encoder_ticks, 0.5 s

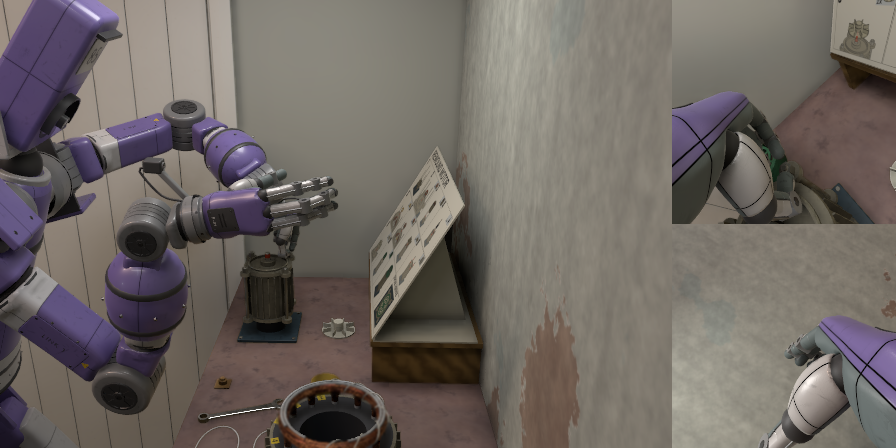R joints 60 -3 15 136 8 -70 79, 545 -237 489, 83 53 18, 52 -85 10, 96, tips 15 -12 123, 21 106 124, 4 106 125, -13 107 122. L joints 128 44 -116 104 68 -96 130, 524 268 164, 0 0 -100, -33 -94 0, 8, tips 17 -31 107, 18 -63 108, 6 -44 74, -10 -40 66. Torso joints 449. Base. Camera 525 -1099 747, 7 93 -35, 100 -8 0
2728,2015,2217,3592,2135,1252,2949,96,15,-12,123,21,106,124,4,106,125,-13,107,122,3508,2545,733,3227,2822,954,3528,8,17,-31,107,18,-63,108,6,-44,74,-10,-40,66,449,0,0,2048

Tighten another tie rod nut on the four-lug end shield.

2728,2015,2218,3592,2136,1252,2949,96,15,-12,123,21,106,124,4,106,125,-13,107,122,3500,2538,736,3216,2828,946,3547,5,17,-29,107,19,-53,108,6,-44,74,-10,-40,66,449,0,0,2048
